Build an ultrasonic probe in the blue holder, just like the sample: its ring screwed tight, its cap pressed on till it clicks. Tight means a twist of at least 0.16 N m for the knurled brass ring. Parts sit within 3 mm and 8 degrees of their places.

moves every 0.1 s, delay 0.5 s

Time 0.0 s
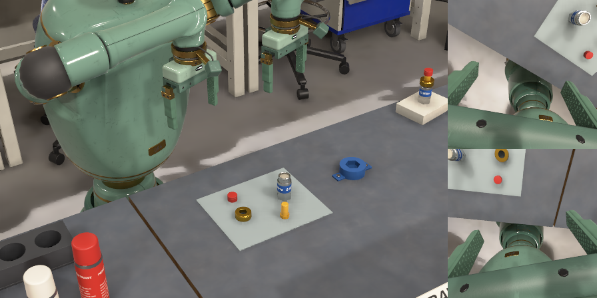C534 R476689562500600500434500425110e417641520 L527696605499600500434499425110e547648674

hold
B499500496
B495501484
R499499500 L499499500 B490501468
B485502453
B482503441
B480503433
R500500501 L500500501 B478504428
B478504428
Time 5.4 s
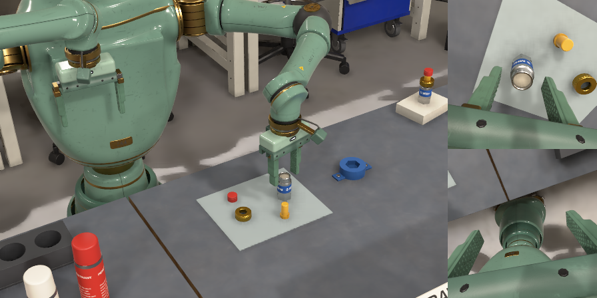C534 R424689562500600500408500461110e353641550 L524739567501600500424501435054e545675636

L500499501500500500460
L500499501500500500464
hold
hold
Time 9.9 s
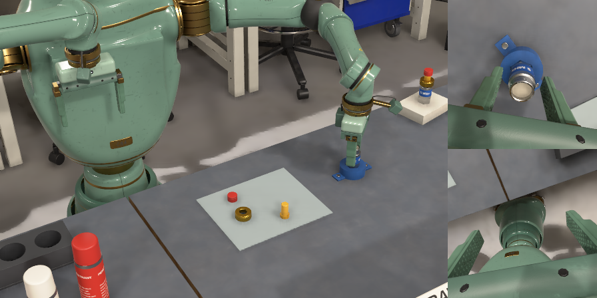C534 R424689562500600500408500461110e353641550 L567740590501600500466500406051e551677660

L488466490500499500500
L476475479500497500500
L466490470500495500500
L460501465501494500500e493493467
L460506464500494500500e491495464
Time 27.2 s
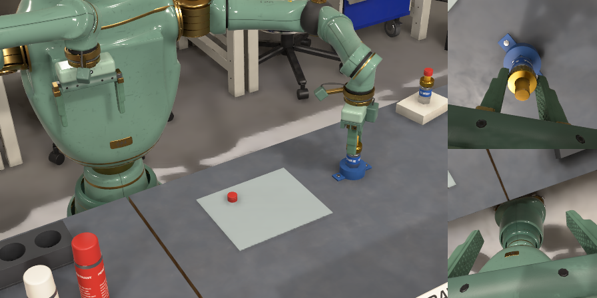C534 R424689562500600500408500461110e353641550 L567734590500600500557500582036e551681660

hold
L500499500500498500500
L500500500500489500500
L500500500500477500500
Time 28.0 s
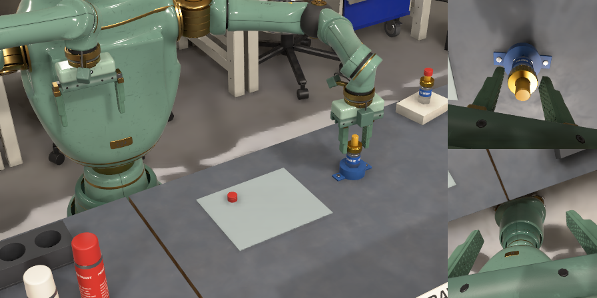C534 R424689562500600500408500461110e353641550 L567734590500600500593500537047e551682660

L499499500501443500500
L500500500500443500500
L500500501500443500500e500493501
L500499501500443500500
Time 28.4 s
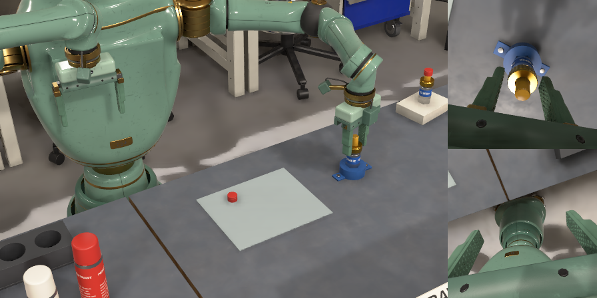C534 R424689562500600500408500461110e353641550 L567734590500600500556500583047e551681661

L499499500500443500500
L499500500500443500500
L500499500500443500500
L500499501500443500500
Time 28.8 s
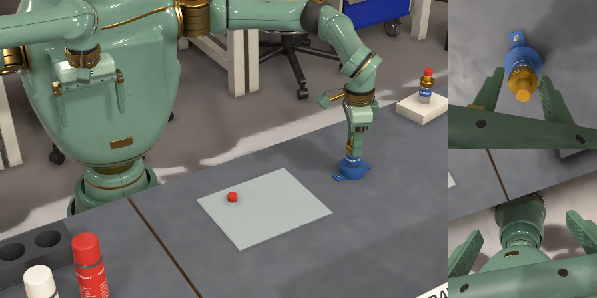C534 R424689562500600500408500461110e353641550 L567734590500600500486500599047e551680660

L500499501500443500500
L499500501500443500500e500493500
L500500500500442500500
L500499500500443500500
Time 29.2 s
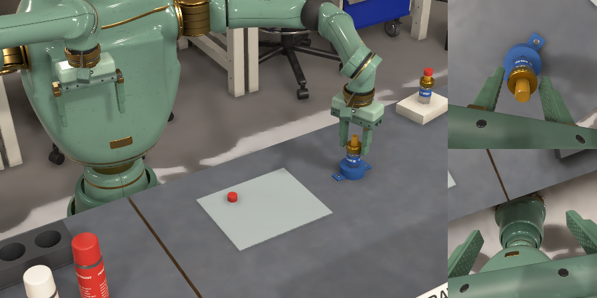C534 R424689562500600500408500461110e353641550 L567734590500600500412500548047e551677661

L500499501500443500500
L499499501499443500500
L499499500499443500500
L500499500500443500500
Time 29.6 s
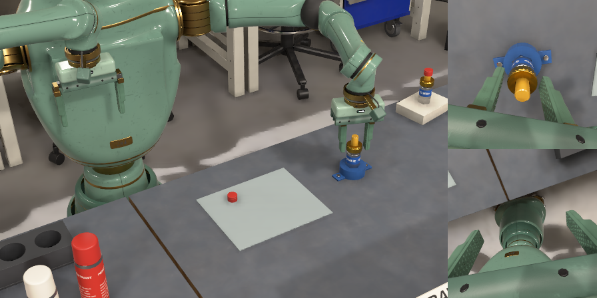C534 R424689562500600500408500461110e353641550 L567734590500600500406500467047e551675660

L500500500500443500500
L500500501500444500500e499492501
L499499501500455500500
L499499501500468500500
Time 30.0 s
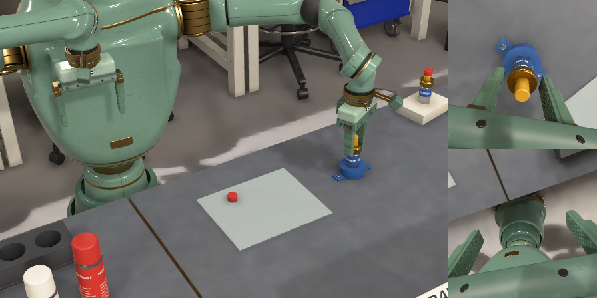C534 R424689562500600500408500461110e353641550 L567734590500600500451500413047e551674661

L500500500500483500500
hold
L500499500
hold
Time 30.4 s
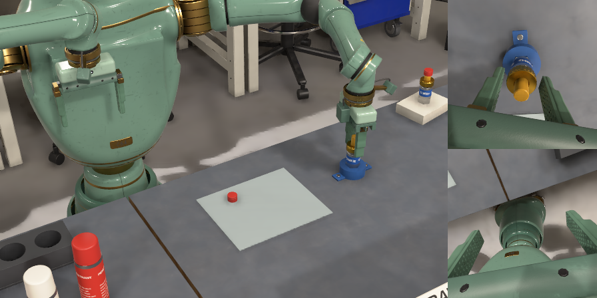C534 R424689562500600500408500461110e353641550 L567734590500600500531500405047e551672660

L500499501500500500483
hold
hold
hold
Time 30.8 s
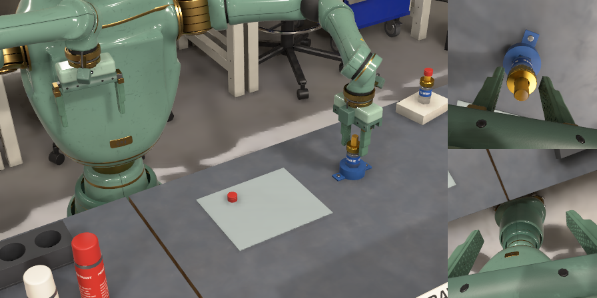C534 R424689562500600500408500461110e353640550 L567734590500600500558500419047e551671660

L499500500500502500500
L499500501500511500492
L499500501500523500500
L500500501500538500500
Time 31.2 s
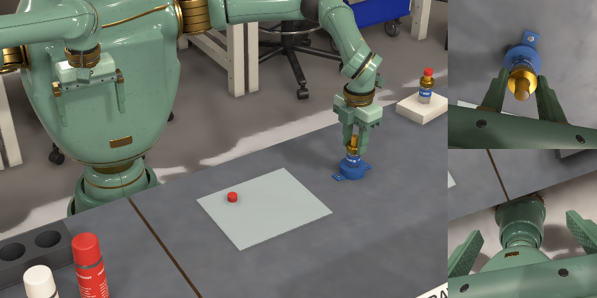C534 R424689562500600500408500461110e353640550 L567734590500600500558500419036e551671660

L500500501500550500500
L500500501500556500500
L500500500500557500500
L500500500500557500500
L500500500500557500500
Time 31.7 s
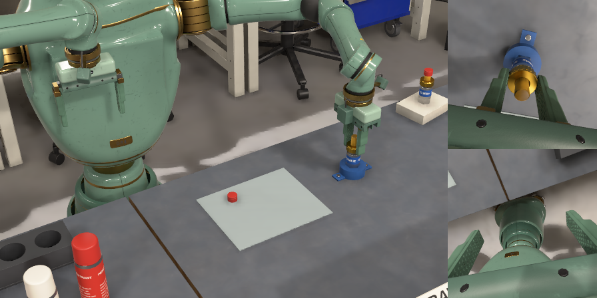C534 R424689562500600500408500461110e353640550 L567734590500600500544500410035e551671660

L500500500500557500500e500500501
L500500500500557499500
L499500500500557499500
L500500500500557500500
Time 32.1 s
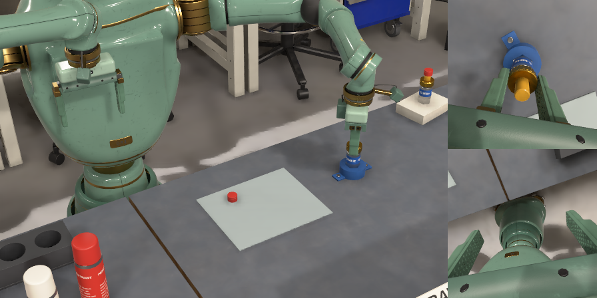C534 R424689562500600500408500461110e353640550 L567734590500600500469500405035e551674661

L500500500500557500500
L500500500500558500500
L499500500500557500500
L499500500500557500500
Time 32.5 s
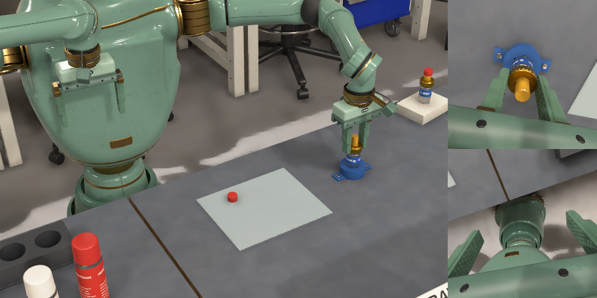C534 R424689562500600500408500461110e353641550 L567734590500600500405500469035e551675661

L499500500500557500500
L499500500500557500500
L499500500500557500500e500501501
L499500500500557500500
